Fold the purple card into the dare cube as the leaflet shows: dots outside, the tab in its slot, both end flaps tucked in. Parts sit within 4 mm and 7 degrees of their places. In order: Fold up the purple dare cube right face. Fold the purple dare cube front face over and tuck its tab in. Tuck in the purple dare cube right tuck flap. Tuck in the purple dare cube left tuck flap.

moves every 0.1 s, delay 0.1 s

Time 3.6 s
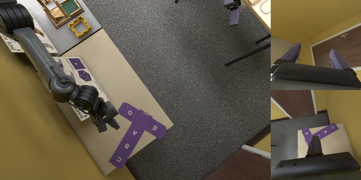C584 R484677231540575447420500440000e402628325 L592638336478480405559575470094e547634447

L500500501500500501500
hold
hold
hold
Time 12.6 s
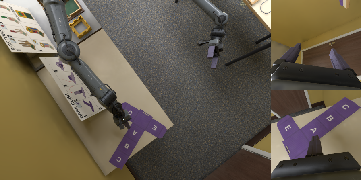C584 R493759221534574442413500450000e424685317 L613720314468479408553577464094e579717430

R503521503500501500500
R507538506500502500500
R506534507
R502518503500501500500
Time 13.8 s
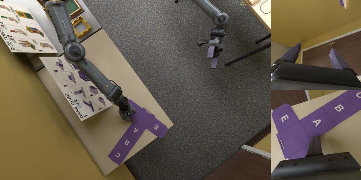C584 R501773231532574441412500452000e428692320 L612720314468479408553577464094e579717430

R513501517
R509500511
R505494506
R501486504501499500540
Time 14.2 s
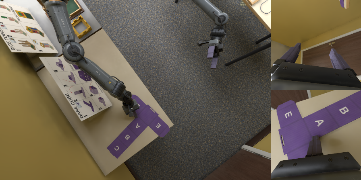C584 R506773237532574441412500452000e427691319 L613720314468479408553577464094e579717430

R494482510503496503540
R488483522506493505540
R484483534509489507540
R480484542512486509540
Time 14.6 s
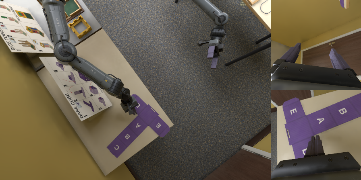C584 R503765245533579449416499445011e421685316 L613720314468479408553577464094e579717430

R479487545513485510540e478474495
R480491544512486510540
R483496536510488508540
R487500526508491506533
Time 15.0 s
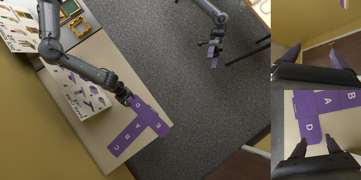C584 R494760264529591470430499428068e410674314 L613720314468479408553577464094e579718430

R493501514
R498500504502499501500
hold
hold
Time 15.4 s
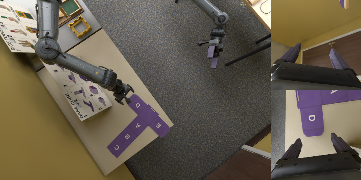C584 R491760269527593477435500424094e408673314 L613720314468479408553577464094e579717430

R504510500500502500500
R508521500500503500500
R510527500500504500500
R511526499499505500500
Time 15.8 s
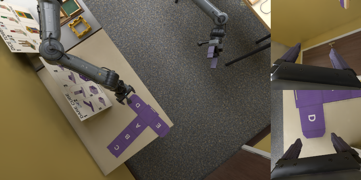C584 R494766269526593476432500426094e411675314 L612720314468479408553577464094e579717430

R511519496
R509512492500501500500
R508506490
R508503492
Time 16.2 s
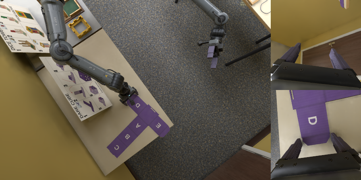C584 R498773266525593475430500429094e418681315 L613720314468479408553577464094e579717430

R507501494
R505501496
R503501497500500500492
hold
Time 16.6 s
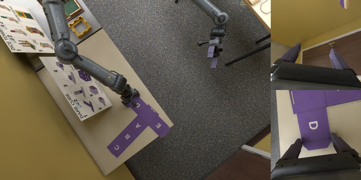C584 R501774264525593475430500429094e423682317 L612720314468479408553577464094e579717430

hold
hold
hold
hold
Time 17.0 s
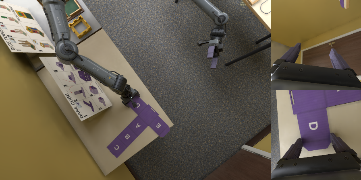C584 R501774264525593475429500429090e424682317 L613720314468479408553577464094e579717430

hold
R500501500499500500495
hold
R500501500500500500500
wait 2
R498499502498496502500
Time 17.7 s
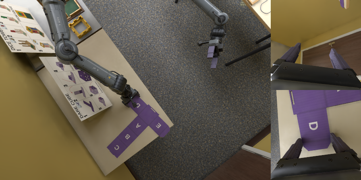C584 R501774264526593475430500429090e423682317 L613720314468479408553577464094e579717430

R495498506496491504500
R490496512494487505500 L500500500
R485495517492484506500 L498500499500500500497
R481495520491482506500 L486500496500502500500
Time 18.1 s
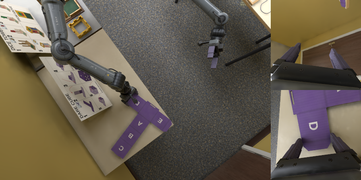C584 R498773267524593472442491419090e420680316 L613720314468479408553577464094e579717430

R480495521491482505500 L472501491500505500492
R479495522491483504500 L460501487500507500500
R479494522491483504500 L452501486500509500493
R479494523490482503500e471487500 L450501486499509501500
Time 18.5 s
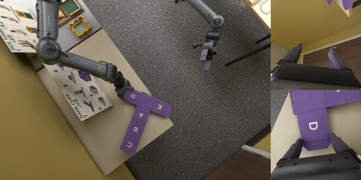C584 R489770277526590465467474409090e407674314 L599721310460479411550577460081e576721429

R479495523490482503500 L451502487500509501495
R478496524490483502500 L450502487500509500500
R477496525490483501500 L451501486500509500496
R476496525490482500500e455506508 L451501485500510500500
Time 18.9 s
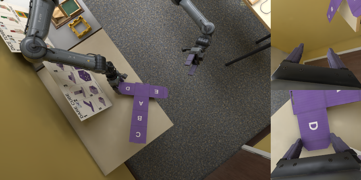C584 R479768288533585459493459409090e394669315 L577721304449478417544577453072e570726425

R475496524490482499500e449512511 L450500483499510500495
R475496524490482499500e445517518 L449499481499509500500
R475495525490482498500e443517523 L447499479500509500495
R474497525490482497500e442518530 L444499476500509500500
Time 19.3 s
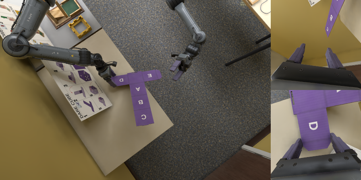C584 R468766299545578457517445418090e372674320 L554721296437478425536576447062e565726417

R474497523490483496500e447515535 L444498475500509500500
R479497518492487496500e460509530 L452498478500507500500
R486498512494491497500e473505522 L465497483500505500500
R494500506497495499500 L483499491
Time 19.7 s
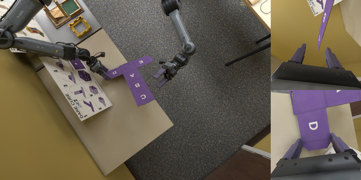C584 R458764308558570459531434431090e350679333 L531720286429477434529576443062e557721404

L497499497500501500497
hold
R501500500 L500499500
hold
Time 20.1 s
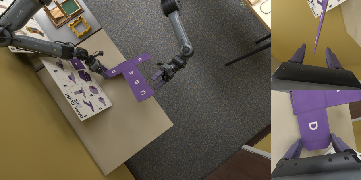C584 R457764309560569460533433433090e347680336 L529720284428477435528576442062e555718401

hold
hold
hold
L487497488500500500489
L474493476499500501475
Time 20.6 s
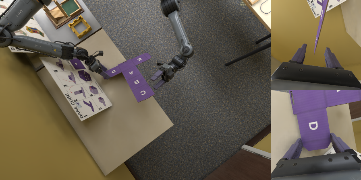C584 R457764309560569460533433433090e347680336 L529720284428477435528576442059e555718401

L469490471
L472491473500500500490
L481493482
L489496490501500500475
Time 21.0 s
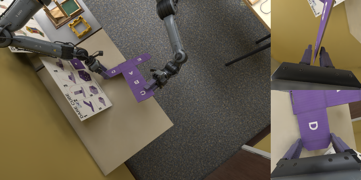C584 R457764309560569460533433433090e347680336 L517716273427476435527576441024e547709390

L495499495
hold
hold
L500499501498499499500
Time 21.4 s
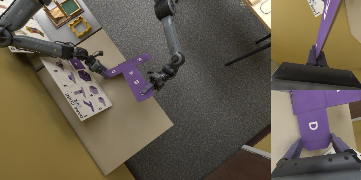C584 R457764309560569460532433433090e347680336 L514715270427477435527577442006e544706387

L497494505493499497500
L494487510487500494500
R500500501501500500500 L491482516481501492500
R500501500 L488480520477501490500
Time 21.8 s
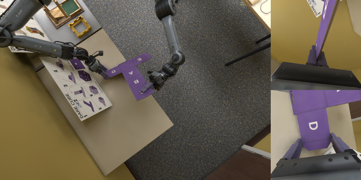C584 R457764309560569459532433433090e347680336 L513713273426474438531569434006e546709389

R500501500501501501500 L486481523475501489500
R500501501501502501500 L485482525474501488500
R500500500501501501500 L486485525474501489500
R500500500502501501500 L485487526474502489500
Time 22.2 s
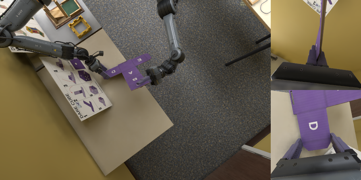C584 R457765309558571460532435431090e347680336 L507704282420467450539534415006e550714395

R500501500502502501500 L484490527474502489500
R500501500502502501500 L485493527475502490500
R500501501502502501500 L485496527475503490500
R500501501503502501500 L485497527474503490500
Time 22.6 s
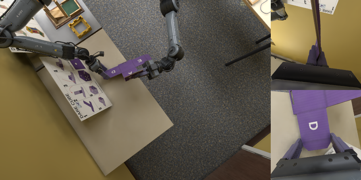C584 R457765309556573460530437429090e348679335 L500699294413465465539493408006e555715398

R500501501503502501500 L486500527474503490500
R500501500503503501500 L487503527474503491500
R499502501504503502500 L488506527473503491500
R499502501504503502500 L489508526473504491500
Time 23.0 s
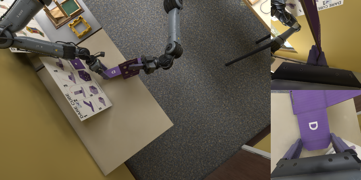C584 R456765309554575460528440425090e349679334 L494700306407469482531452418006e560713401

R500502500504504502500 L490511525473504491500
R500502500504504502500 L491514524473504492500
R500502501505504501500 L492516522474504492500
R499502502506504501500 L493518520474505493500
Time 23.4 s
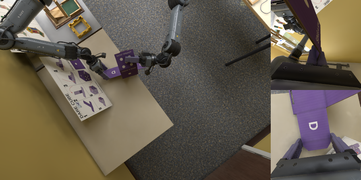C584 R456766309549578462525445420090e352678332 L490705318402479499518420443006e566706402

R499502502506505501500 L495520518473505493500
R499503501506506502500 L496522516473506494500
R500503501507506502500 L498524513473506495500
R500503502507506501500 L499526512473506495500
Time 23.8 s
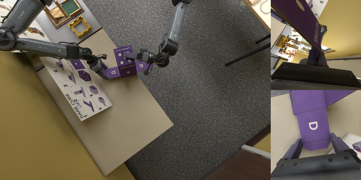C584 R456767310545582465520453414090e355677329 L487714326401492512505403478006e568698401

R499503502507506501500 L499527510473506496500
R499503502507507501500 L500527508473507497500
R500503502507507501500 L502528505473507497500
R501503502508508500500 L503529502473507498500
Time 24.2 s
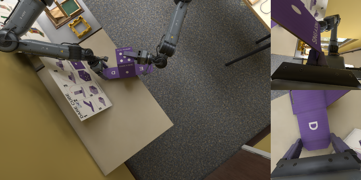C584 R455769311540586469512462408090e358676327 L487726330403507522498402519006e567690397

R501503502509508500500 L504530500473508499500
R500504502509508500500 L503529497473508500500
R501504503509508500500 L503529495473508501500
R501504504509508500500 L503528493473508502500
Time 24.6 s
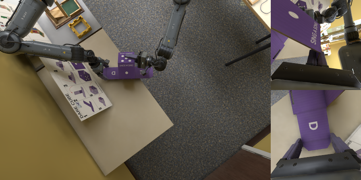C584 R455770312536590476501474403090e362676325 L489739330406520528499418557006e562686392

R502504504509509499500 L503528492474508503500
R502505503509509499500 L503527490474508503500
R502504503509509498500 L502525489473508504500
R503504503508508498500 L501523488473507505500
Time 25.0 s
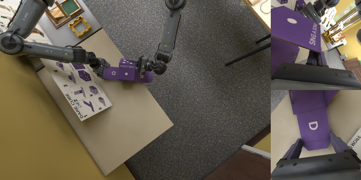C584 R455772313534593484488487402090e364676324 L492751327409530530510447584006e555689388

R503504503506507498500 L500521487474506506500
R502503502505505498500e502499500 L498518487475505506500
R502503502504504498500 L497513489479503506500
R502502502502502499500 L497508492485502505500
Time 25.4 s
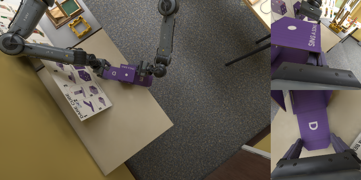C584 R456773314534593490478498402090e364676324 L493760321410536526522485596006e548697386

L497504497492501503500
hold
hold
L499501501
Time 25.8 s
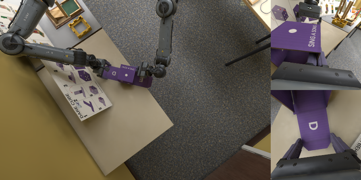C584 R456774315535593491476500403090e365676324 L493763319409536522524500597006e546700386

L500503500501500500500
R501501500 L500504500
L500504500
L500503500
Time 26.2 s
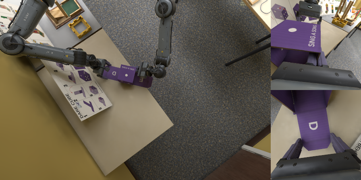C584 R456774315535593491476500403090e365676323 L493764319409536522524500597006e545701386

R501500500500500501500 L500502500
R502495500502500507500
R503489500504500515500
R505483499505499522500 L500500500500500500500
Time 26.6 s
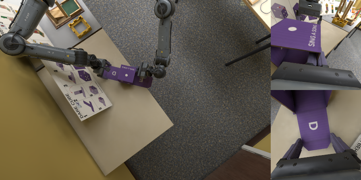C584 R456773315530595493476500403090e368675322 L493764319409536522524500597006e544702386

R508479498506499526500
R511478498507499528500e587466490
R512479497507499529500e595462501
R514481496507499528500e593476511
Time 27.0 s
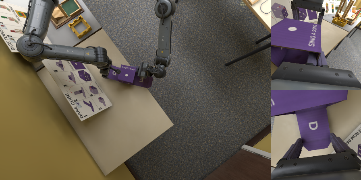C584 R459765314492600502476500403090e399664315 L493764319409536522524500597006e544702386

R515484497506500526500e589491520
R514488498505500522500e580495527
R512491499504500517500e569497531
R509494499502500510500e543497524
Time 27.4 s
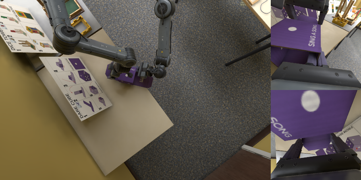C584 R464757313453588511476500403090e437657323 L493764319410536522524500597006e544702386

Re516499510
hold
hold
R501501499500499500510
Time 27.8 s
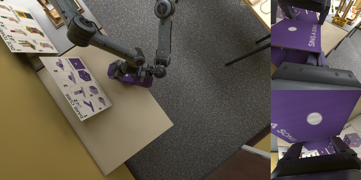C584 R466756313446583513476499403090e448656329 L493764319409536522524500597006e544702386

hold
R500502500500500499500
R500502500
R500501500500500499495
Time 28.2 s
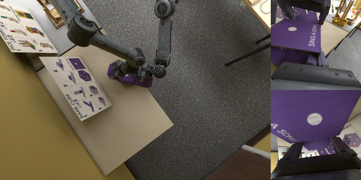C584 R466756313446583513476500403094e449657329 L493764319409536522524500597006e544702386

R488500503498505496500e477485491
R471499507495512491485e443473479
R460500509493517486500e417475474
R458502510492520482500e404484479
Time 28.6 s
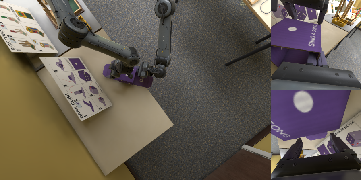C584 R461756314453587514468498405081e437651325 L493764319409536522524500597006e544702386

R461505511492523481490
R466509511491526479500
R472514509490527477491
R478518505490528477500
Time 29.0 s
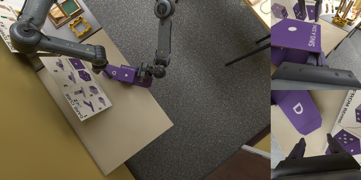C584 R444758318485598513437500422069e393648319 L493764319409536522524500597006e544702386

R486521503491526478495
R494519501493521483500e442536522
R499514499495514489500e464530516
R500507498497507494500
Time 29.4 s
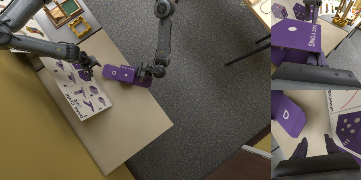C584 R437766320519598498414515450055e359663328 L492764319409536522524500597006e544702386

hold
hold
hold
R508504498500500498500e504505497
